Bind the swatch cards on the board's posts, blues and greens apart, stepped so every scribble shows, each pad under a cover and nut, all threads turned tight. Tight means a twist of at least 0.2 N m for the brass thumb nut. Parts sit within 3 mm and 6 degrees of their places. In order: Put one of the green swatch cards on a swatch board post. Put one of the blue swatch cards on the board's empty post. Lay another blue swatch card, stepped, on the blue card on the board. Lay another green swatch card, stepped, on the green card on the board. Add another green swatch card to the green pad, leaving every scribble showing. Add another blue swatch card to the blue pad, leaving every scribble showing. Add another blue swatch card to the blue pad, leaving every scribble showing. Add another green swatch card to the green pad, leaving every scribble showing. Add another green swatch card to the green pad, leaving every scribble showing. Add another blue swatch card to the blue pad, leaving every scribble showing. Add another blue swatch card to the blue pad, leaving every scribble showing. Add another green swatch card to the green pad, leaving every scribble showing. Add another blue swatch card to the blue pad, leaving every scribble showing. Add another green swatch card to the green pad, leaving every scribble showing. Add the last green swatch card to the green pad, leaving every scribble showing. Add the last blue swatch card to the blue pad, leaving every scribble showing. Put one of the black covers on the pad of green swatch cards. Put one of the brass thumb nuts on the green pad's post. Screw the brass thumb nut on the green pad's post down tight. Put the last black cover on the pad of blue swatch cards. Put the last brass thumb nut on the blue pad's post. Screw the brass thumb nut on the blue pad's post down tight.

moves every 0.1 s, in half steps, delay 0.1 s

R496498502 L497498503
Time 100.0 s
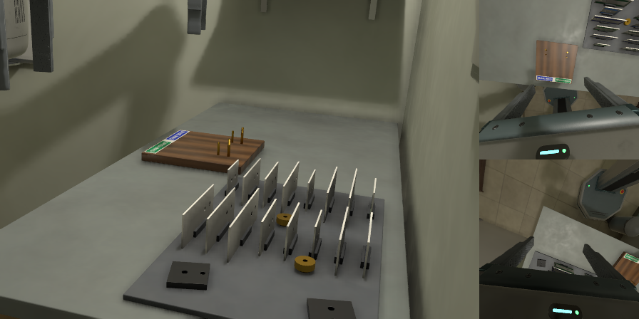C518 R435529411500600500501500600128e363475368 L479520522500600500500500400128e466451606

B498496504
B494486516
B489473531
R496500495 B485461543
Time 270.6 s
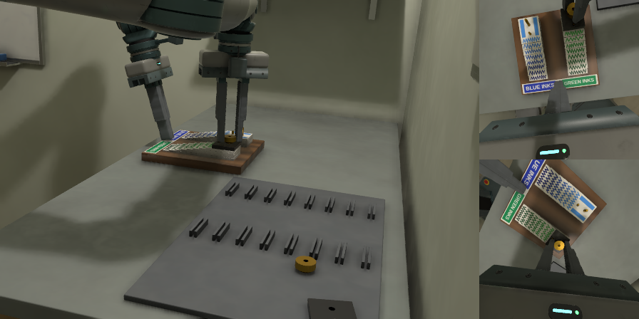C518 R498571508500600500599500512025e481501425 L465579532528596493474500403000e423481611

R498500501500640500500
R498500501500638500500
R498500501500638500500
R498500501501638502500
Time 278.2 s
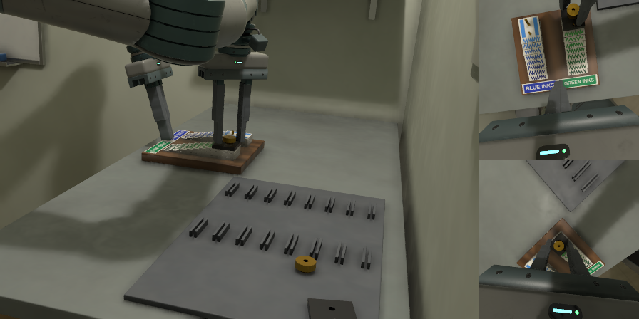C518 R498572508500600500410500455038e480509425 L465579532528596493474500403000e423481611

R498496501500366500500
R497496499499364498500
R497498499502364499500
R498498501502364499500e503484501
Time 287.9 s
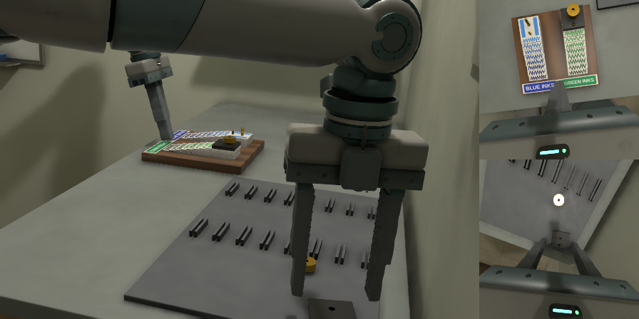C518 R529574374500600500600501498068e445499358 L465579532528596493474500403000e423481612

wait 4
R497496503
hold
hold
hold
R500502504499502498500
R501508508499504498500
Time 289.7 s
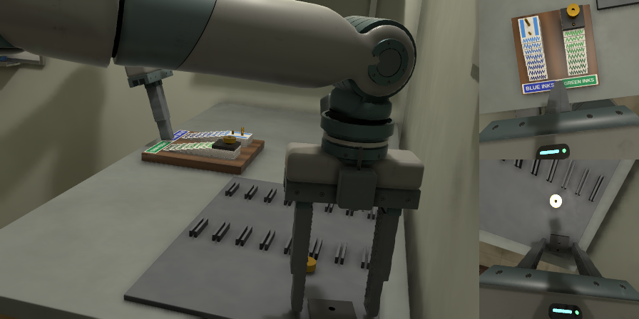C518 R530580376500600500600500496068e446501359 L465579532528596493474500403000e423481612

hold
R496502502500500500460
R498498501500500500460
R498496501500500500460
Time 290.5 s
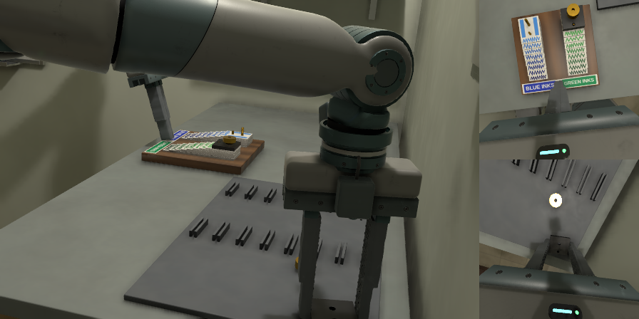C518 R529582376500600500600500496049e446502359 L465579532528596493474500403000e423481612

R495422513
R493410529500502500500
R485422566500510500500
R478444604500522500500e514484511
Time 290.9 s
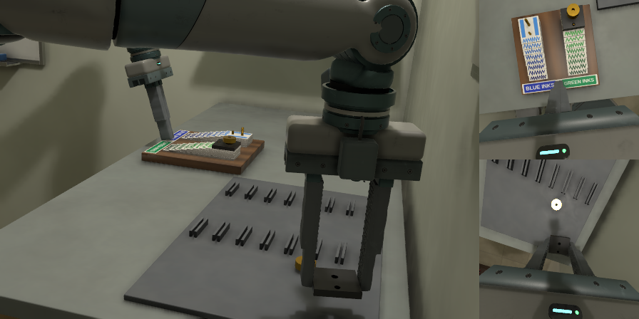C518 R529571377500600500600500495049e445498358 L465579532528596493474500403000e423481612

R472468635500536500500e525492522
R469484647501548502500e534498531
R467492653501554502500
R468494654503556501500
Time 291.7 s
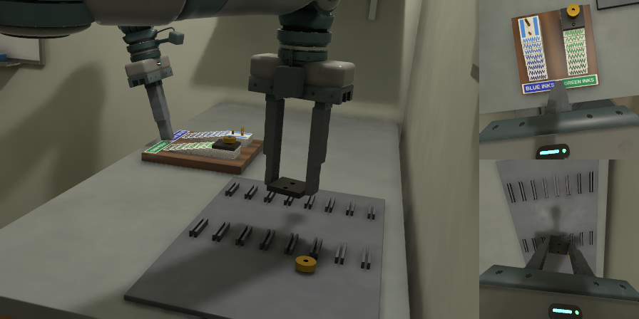C518 R520563425501600500583499444049e456498369 L465579532528596493474500403000e423481612

R468494654502560499500e557510584
R467494653502560499500e555508589
R468494654502558499500e555508598
R468496654500558500500e555508609
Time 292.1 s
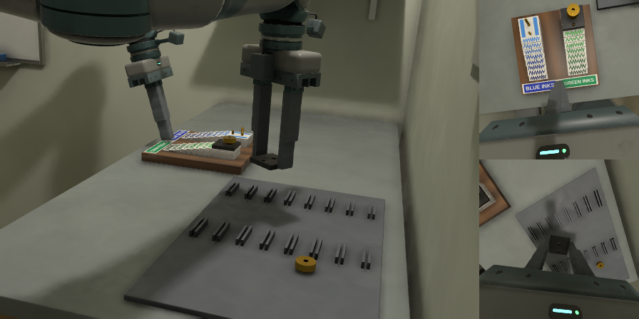C518 R515563452500600500558499419049e466500383 L465579532528596493474500403000e423481611

R468496654500558500500
R468494654500558500500
R467494653502558499500
R467494653502558499500
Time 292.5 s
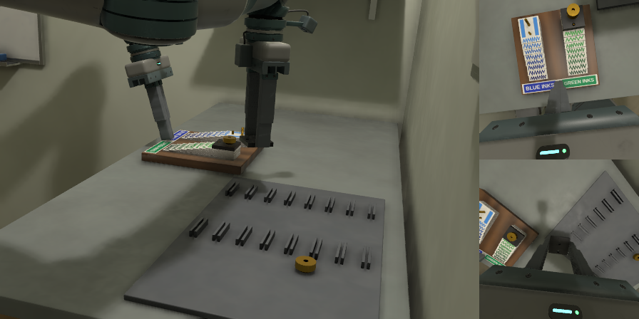C518 R510562480500600499526500403049e475501403 L465579532528596493474500403000e423481611

R468496654502558499500
R468496654500556500500
R468496654500548500500
R468496650500538500500
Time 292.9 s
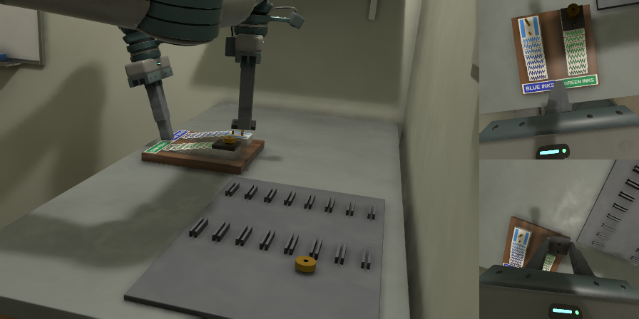C518 R505562507500600500491500400049e481502426 L465579532528596493474500403000e423481611

R472502633502522499500
R476512609
R485524570
R491530535
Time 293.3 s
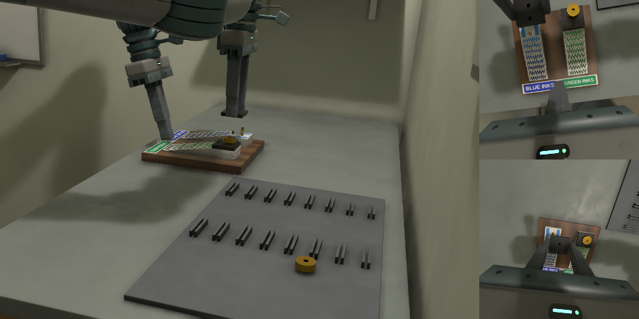C518 R500563531499600500474499403049e481503449 L465579532528596492474500403000e423481611

R496524511
hold
hold
hold
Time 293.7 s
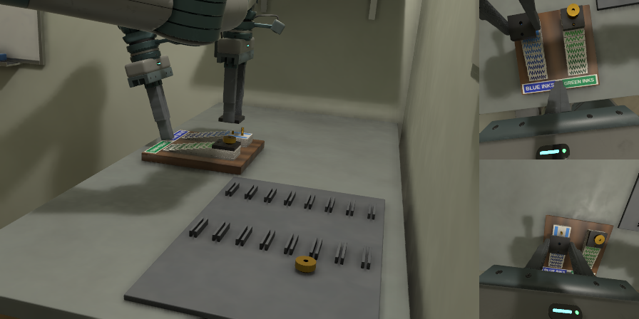C518 R499567536500600500474500403049e480505453 L465579532528596492474500403000e423481611

hold
hold
hold
R498498496
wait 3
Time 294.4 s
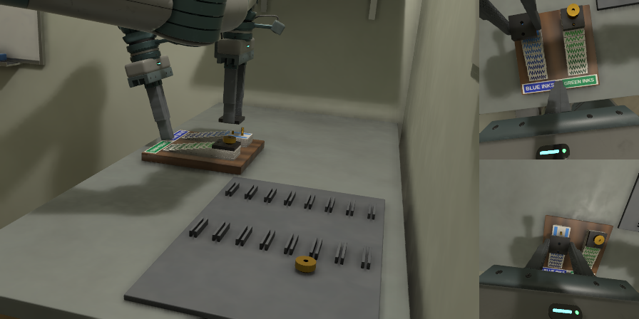C518 R499567536500600500474500403049e480505453 L465579532528596492474500403000e423481611

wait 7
R509500496500502500500
R520502491
R526504489
R522506490499500498500
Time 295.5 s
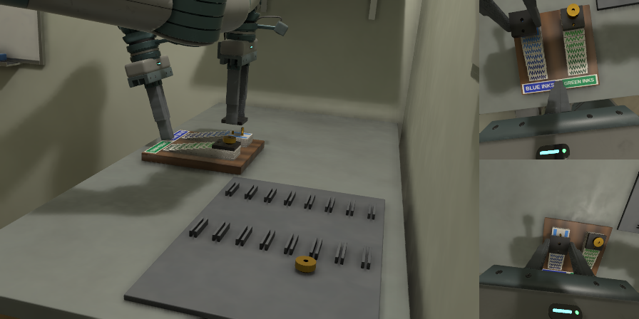C518 R502568535500600500473500404049e480505453 L465579532528596492474500403000e423481611

R515508493
R507510497
R500512500
R498512501
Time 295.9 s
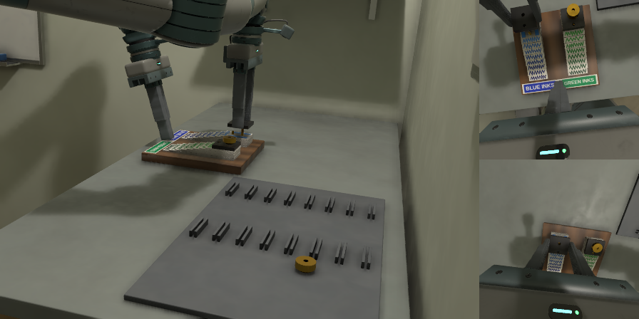C518 R504569534500600500473500404049e480506452 L465579532528596492474500403000e423481611

R498514501
R497518499
R497520499
R497518499
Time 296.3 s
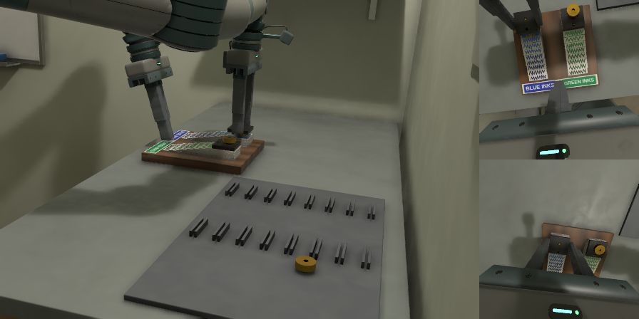C518 R504572534500600500474500404049e480507452 L465579532528596492474500403000e423481611

R497512499
R497506499500500500515
hold
hold
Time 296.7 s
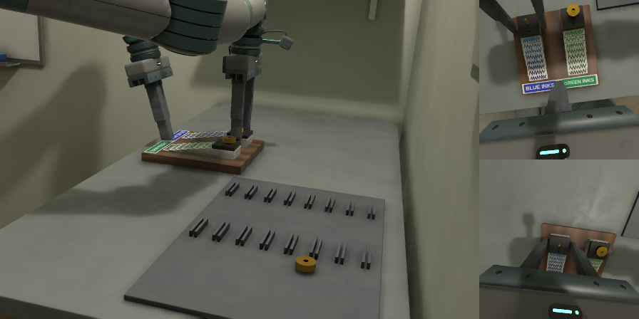C518 R504575534500600500474500404064e480509452 L465579532528596492474500403000e423481611

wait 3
R498474501
R499448498
R501418487
R502410466500498500500
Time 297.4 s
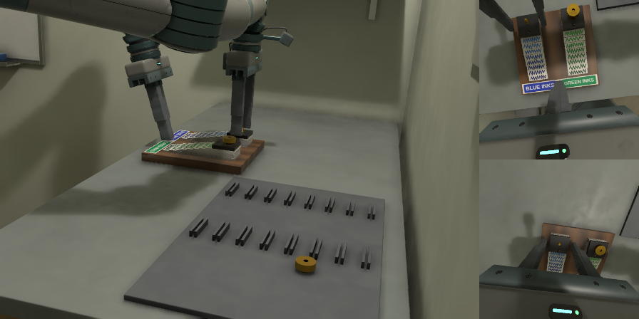C518 R504571534500600500473500404064e480507452 L465579532528596492474500403000e423481611

R510428428500488500500
R515460391500474500480
R520490362500454500500
R522502352501438502500
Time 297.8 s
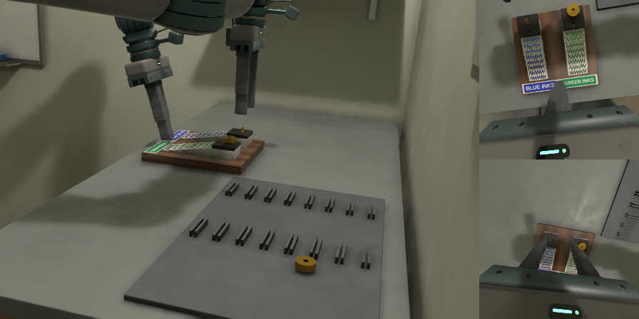C518 R506559523501600500480500402050e482501442 L465579532528596492474500403000e423481611

R521508351499428503500
R521510351498426501500
R521510351498424501500
R521510351498424501500
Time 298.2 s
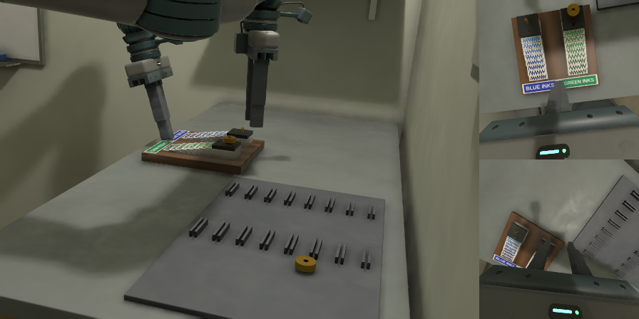C518 R510560497500600500520500402044e480501418 L465579532528596493474500403000e423481611

R521508351500424500500
R521510351500424500500
R521510351500424500500e454492396
R520510353498424501500e454486407
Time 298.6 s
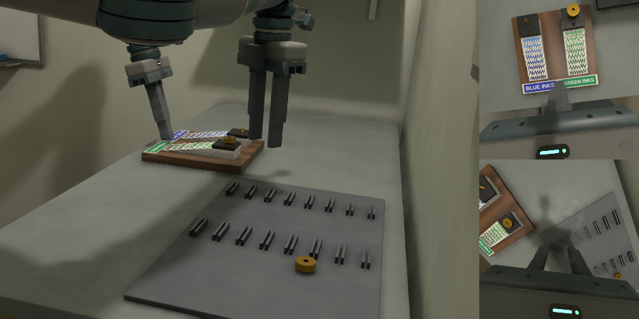C518 R514562470500600501562500422044e473501395 L465579532528596493474500403000e423481611

R520508353498424501500e449492411
R520508353497424499500e447494416
R522508352499426498500
R521510351500426500500
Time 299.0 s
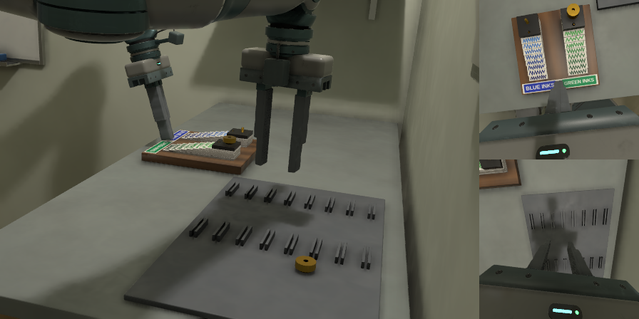C518 R518564444500600500591500458044e463499378 L465579532528596493474500403000e423481611

R521510351500424500500
R520510353500426500500
R519514365499436498500
R515522382497452499500
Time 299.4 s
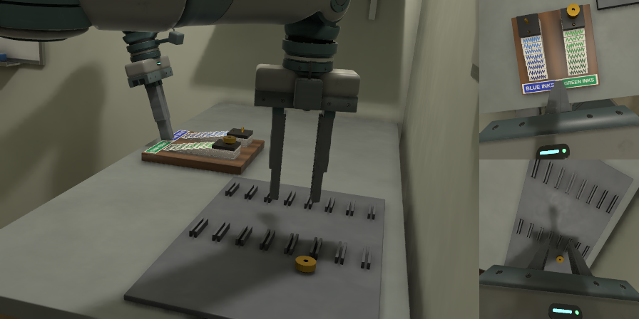C518 R523566417500600501600500503044e454498366 L465579532528596493474500403000e423481611

R510534419497470499500
R505538458
R500530485
hold
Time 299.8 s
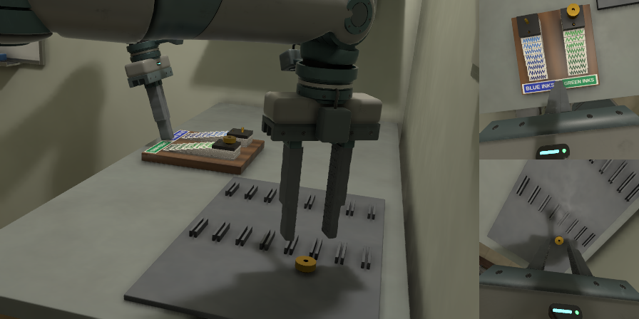C518 R525572401500600501597500525044e449499361 L465579532528596493474500403000e423481611

hold
hold
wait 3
R498496505
hold
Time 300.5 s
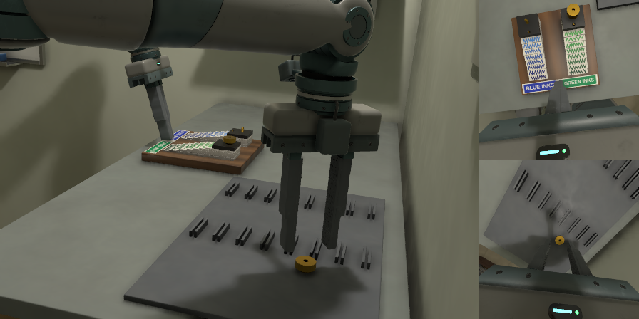C518 R525574400500600500597500525044e449500361 L465579532528596493474500403000e423481611

hold
hold
hold
R497510503
R499522507
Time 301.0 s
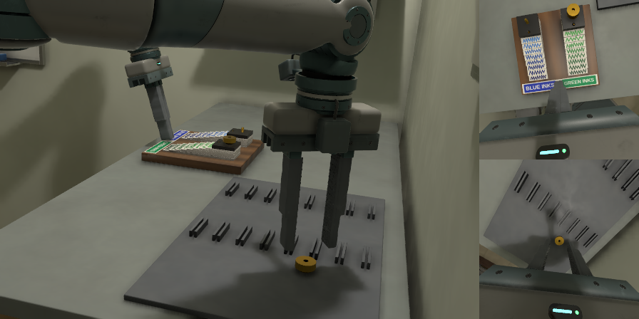C518 R525574400500600500597500525044e449500361 L465579532528596493474500403000e423481611

R497530508
R498528505
R497526503
R499522503
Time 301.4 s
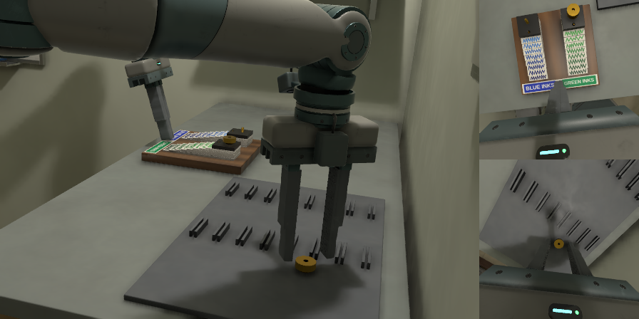C518 R525579401500600500597500525044e450501362 L465579532528596493474500403000e423481611

hold
R498504501500500500460
R496500502500500500460
R496498502500500500473
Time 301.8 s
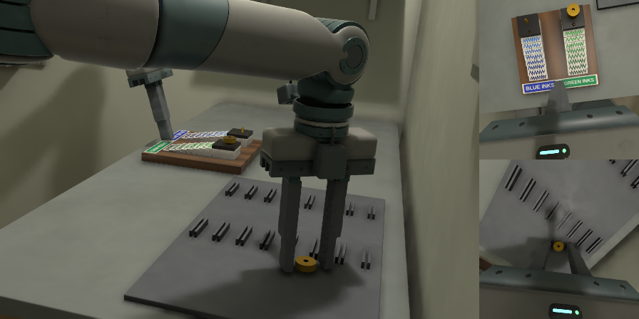C518 R525582401500600500597500525027e450502363 L465579532528596493474500403000e423481612

hold
R498494501
R498474501
R497446503
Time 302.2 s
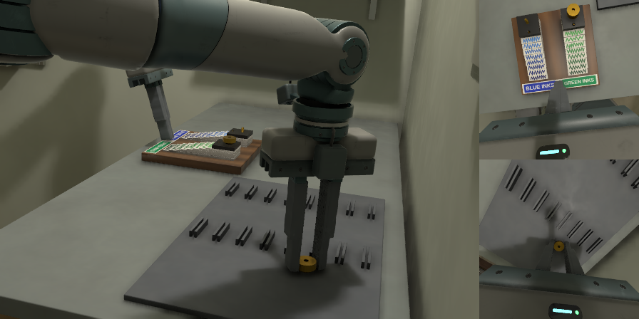C518 R525582401500600500597500525025e450503363 L465579532528596493474500403000e423481612

R497420512e502470499
R493408529500498500500 L498502501499500498500
R489422568500484500500
R484444608500464500500
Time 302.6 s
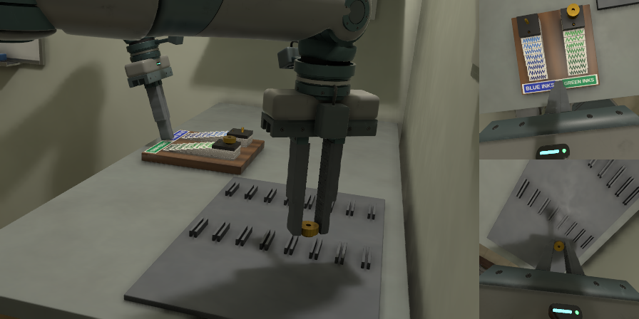C518 R525568404500600500597500526025e450498362 L465579532529596493474500403000e423481612

R480470638500438500500
R478484652500420500500
R476492657500408500500
R476494657500404500500
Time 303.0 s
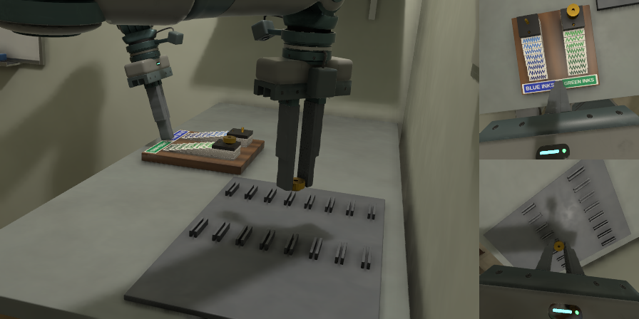C518 R522563428500600500580500560025e457497370 L465579532529595493474500403000e423482612

R478494657500402500500e560504590
R478494657500402500500e558502597
R478494657500402500500e559500607
R476494657500404500500e554500612
